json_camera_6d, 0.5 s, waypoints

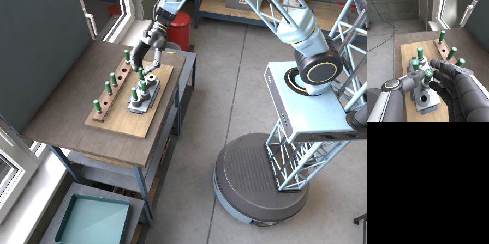R -182 -235 1123, -42 90 15, -85 -45 29, 16, tips 0 -19 175, 30 13 177, 0 21 179, -30 14 177. Base. Camera 1771, 2 -59 -81
{"arm": {"position": [-0.182, -0.235, 1.123], "rotation": [-0.329, 0.005, -0.944, -0.846, -0.446, 0.292], "gripper": 0.016, "thumb": [0.000, -0.019, 0.175], "index": [0.030, 0.013, 0.177], "middle": [0.000, 0.021, 0.179], "ring": [-0.030, 0.014, 0.177]}, "base": [0.000, 0.000, 0.000]}

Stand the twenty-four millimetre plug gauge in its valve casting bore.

{"arm": {"position": [-0.183, -0.227, 1.133], "rotation": [-0.329, 0.006, -0.944, -0.846, -0.446, 0.292], "gripper": 0.002, "thumb": [0.000, -0.014, 0.174], "index": [0.030, 0.013, 0.177], "middle": [0.000, 0.011, 0.176], "ring": [-0.030, 0.015, 0.177]}, "base": [0.000, 0.000, 0.000]}
